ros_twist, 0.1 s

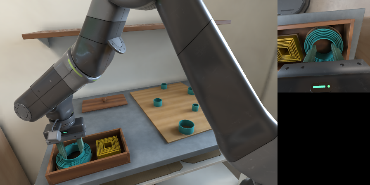R 400 427 39, 0 0 -100, -1 100 0, 44. Base. Camera -43 304 437, 88 -23 -42, -28 -96 -5

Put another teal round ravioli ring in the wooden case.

twist: {linear: {x: 0.001, y: 0.000, z: -0.033}, angular: {x: 0.00, y: 0.00, z: 0.00}}
gripper: {position: 0.046}
cmd_vel: {linear: {x: 0.000, y: 0.000}, angular: {z: 0.00}}
